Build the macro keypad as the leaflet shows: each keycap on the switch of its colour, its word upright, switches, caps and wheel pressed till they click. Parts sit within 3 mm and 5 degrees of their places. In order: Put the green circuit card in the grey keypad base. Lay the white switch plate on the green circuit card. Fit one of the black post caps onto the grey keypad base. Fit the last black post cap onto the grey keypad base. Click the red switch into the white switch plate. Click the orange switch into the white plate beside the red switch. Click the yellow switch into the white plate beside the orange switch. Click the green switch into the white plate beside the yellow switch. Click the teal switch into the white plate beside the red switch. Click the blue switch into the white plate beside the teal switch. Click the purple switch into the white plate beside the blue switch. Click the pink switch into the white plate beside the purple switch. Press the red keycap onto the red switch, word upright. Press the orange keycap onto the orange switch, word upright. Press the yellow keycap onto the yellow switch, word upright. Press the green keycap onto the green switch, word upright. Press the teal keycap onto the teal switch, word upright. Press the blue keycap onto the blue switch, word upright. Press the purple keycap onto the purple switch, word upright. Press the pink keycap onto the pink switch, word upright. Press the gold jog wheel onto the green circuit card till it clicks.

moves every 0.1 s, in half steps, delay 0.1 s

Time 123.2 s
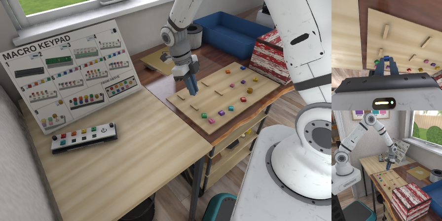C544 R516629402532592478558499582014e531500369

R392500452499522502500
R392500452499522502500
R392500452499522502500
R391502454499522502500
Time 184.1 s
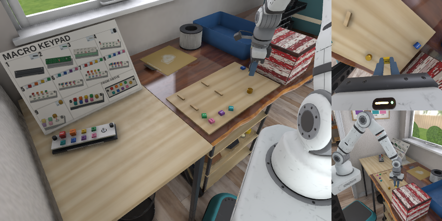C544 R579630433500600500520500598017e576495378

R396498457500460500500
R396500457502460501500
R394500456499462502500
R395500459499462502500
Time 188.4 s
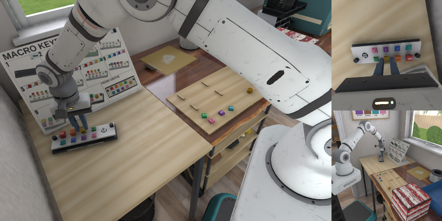C544 R422635367500600500404500473017e492520342

R499508502
R499510502
R500512500
R500518500
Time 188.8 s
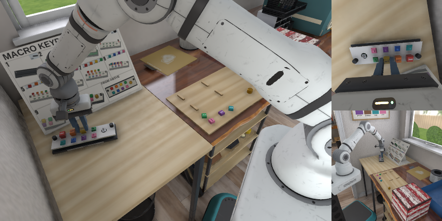C544 R422636368500600500404500473017e491521342

R500522500
R500522500
hold
hold
R500508500
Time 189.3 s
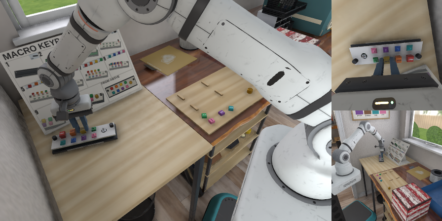C544 R422636368500600500404500473017e491521342

R500498500
R500494500
hold
hold
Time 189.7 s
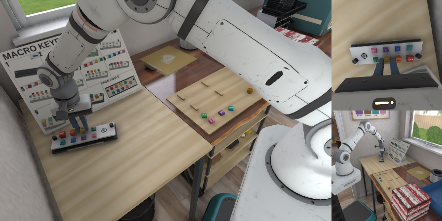C544 R422636368500600500404500473017e492520342

R500494500500500500510
R500494500500500500505
hold
hold
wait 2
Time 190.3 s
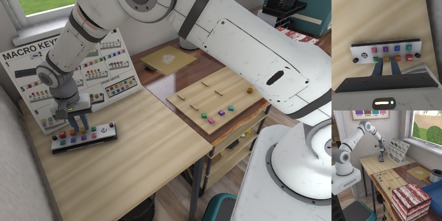C544 R422635368500600500404500473022e492520342

hold
hold
R504486500
R512470502500502500506
R542468507502504501500
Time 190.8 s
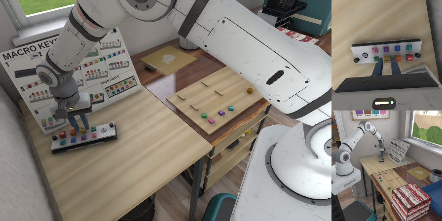C544 R423633368500600500404500473022e493518342

R576480512500506500500
R599490515500508500500
R610496519500510500500
R615500519500510500500
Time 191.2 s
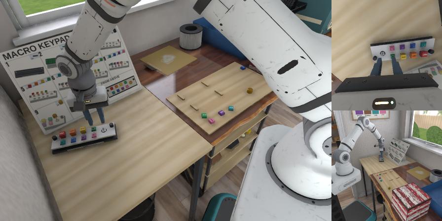C544 R441630371500600500402500479028e503506343

R617500520500510500500
R615500519499510497500
R615500519499510497500
R615502519501510498500
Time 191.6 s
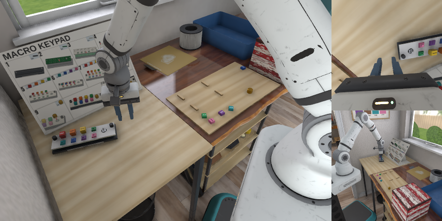C544 R465630375500600500401500486028e515497346

R616500517501510498500
R615500519500510500500
R615500519500510500500
R617500520501510498500
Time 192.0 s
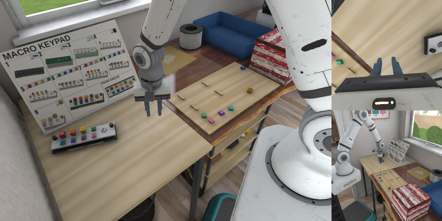C544 R490630379499600500400499494028e527490350

R615500519501510498500
R612500520501510498500
R610502519501510498500
R602506517499510497500
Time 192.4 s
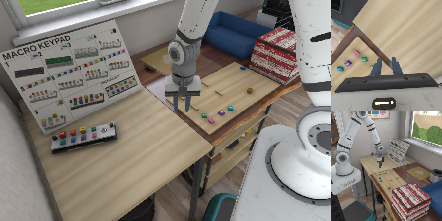C544 R513630383499600500400499501028e538486353

R590512515498508499500
R566520513500506500500
R545526509501504498500
R525526504
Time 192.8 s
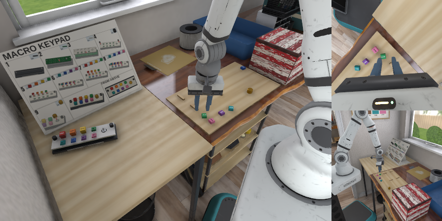C544 R528634386499600500400499506028e544487359

R510520503
R502510501
hold
hold
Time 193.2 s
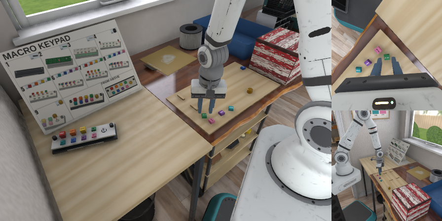C544 R529636386500600500400500506028e544488362

R500500500
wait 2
R499510497500494500500
R498518495500488500500
R497522496
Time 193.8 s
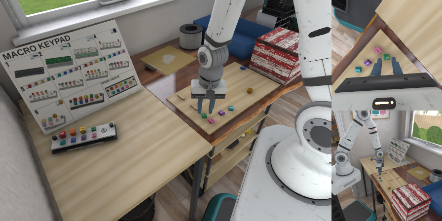C544 R529638385500600500400500503028e542490363

R498520499
R500514500
R500508500
hold
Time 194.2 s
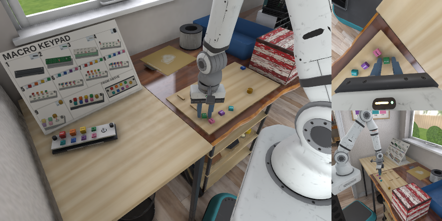C544 R529641385500600500400500501028e541492366

R500502500
R500500500500500500472
hold
hold
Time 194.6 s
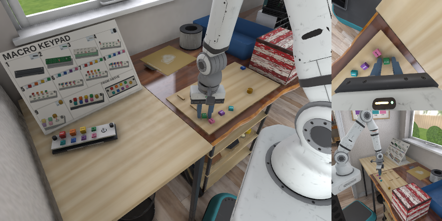C544 R529642385500600500400500501026e541492366

hold
hold
hold
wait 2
R500482500
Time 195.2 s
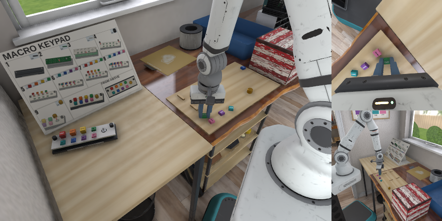C544 R529642385500600500400500501017e541492366

R498466499500502500500
R492456498500514500500
R481458497500528500500
R468464496500538500500
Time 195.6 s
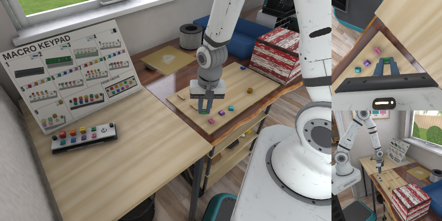C544 R527634385500600500401500511017e544487359

R460474494500540500500
R455484494499540502500
R454492493499540502500
R452496492499540502500
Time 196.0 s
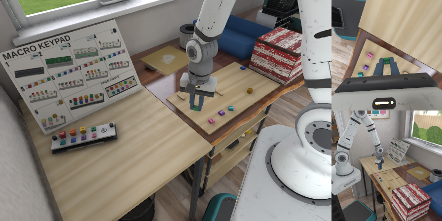C544 R518630384500600500408500539017e541485354

R450500491500538500500
R452500492500538500500
R452500492499540502500
R452500492499540502500
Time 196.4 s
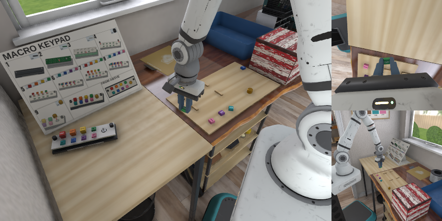C544 R508630382500600500423500564017e536487352

R452500492499540502500
R452500492500540500500
R452498492500540500500
R452498492499540502500
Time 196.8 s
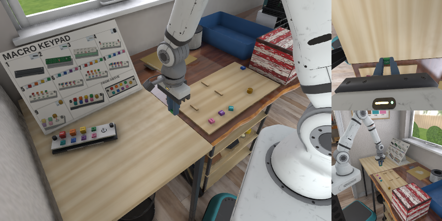C544 R498630380500600500445500583017e530488351

R452500492499540502500
R451500494499540502500
R450500491500538500500
R452498492500538500500
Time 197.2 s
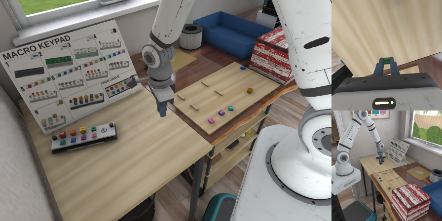C544 R488630379500600500471500596017e525491349

R452498492499540502500
R452500492499540502500
R452500492499540502500
R452500492500540500500
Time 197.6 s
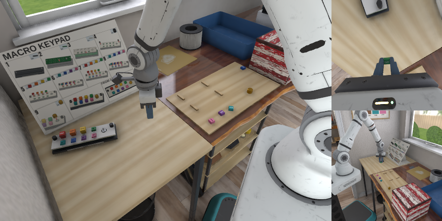C544 R478630377500600500499500600017e520493348

R451498494500540500500
R452498492499538502500
R452500492499538502500
R452500492499540502500
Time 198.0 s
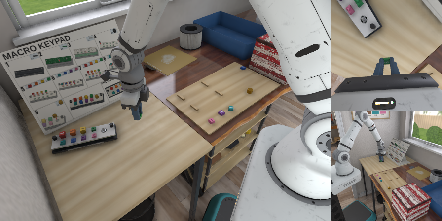C544 R467630375500600500528500596017e516496346

R452500492500540500500
R452500492500540500500
R452498492499540502500
R451498494499540502500
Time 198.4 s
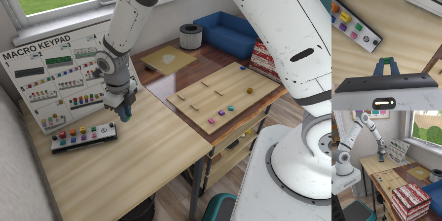C544 R457630374500600500555500584017e511499345

R452498492499540502500
R452500492500538500500
R452500492500538500500
R451500494499540502500
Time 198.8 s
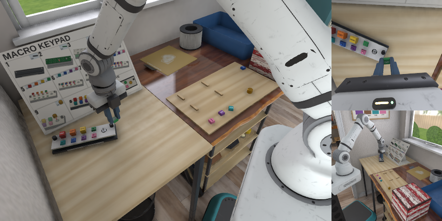C544 R447630372500600500576500565017e506504344

R454500493499540502500
R452500492500540500500
R453502490500538500500
R454506493499536502500
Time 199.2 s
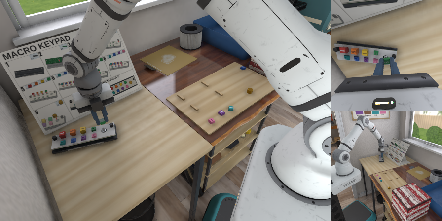C544 R437630371500600500592500540017e501508343

R457508495499530502500
R469508494500518500500
R482510495500506500500
R494506499
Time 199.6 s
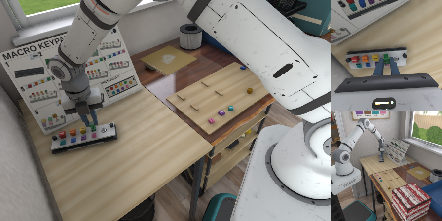C544 R430632369500600500596500527017e497513343

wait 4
R500500500
hold
hold
R501506503
R500512504
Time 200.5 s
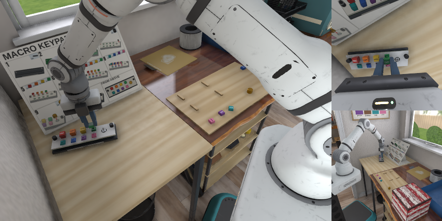C544 R430633370500600500596500527017e496514343

R500514504
R501510503
R502508501
R501508498
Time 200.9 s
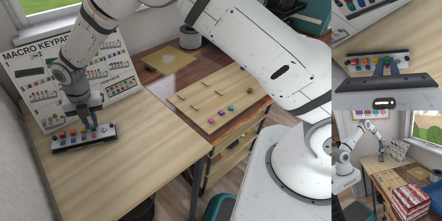C544 R430635370500600500596500527017e496515344

R501510498
R500512500
R500514500
R500518500
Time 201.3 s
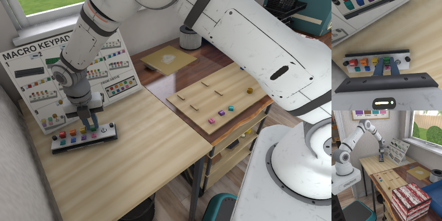C544 R430637370500600500596500527017e495516344

R500518500
hold
hold
R500506500
R500496500
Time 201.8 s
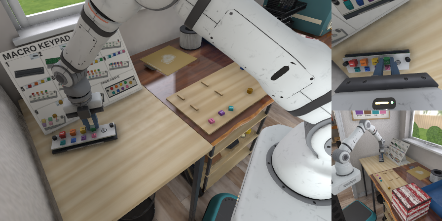C544 R430637370499600500596500527017e495516344

R500494500
hold
hold
R501494498500500500510
R501494498500500500505
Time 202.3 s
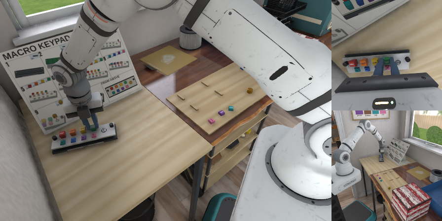C544 R430637370500600500596500527017e495516344

hold
hold
hold
hold
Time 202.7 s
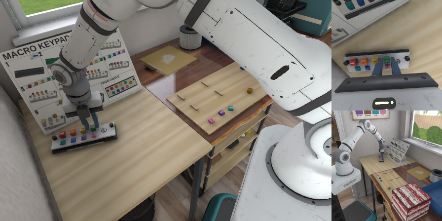C544 R430636370500600500596500527022e495515343

hold
R502484501
R510470503500500500506
R539468508500504500500
R570478513500508500500
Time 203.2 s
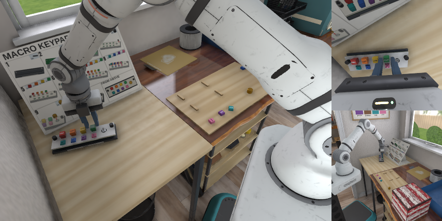C544 R431632371500600500596500527022e499511343

R593490517500510500500
R606496519500512500500
R612500520500514500500
R611500522500514500500
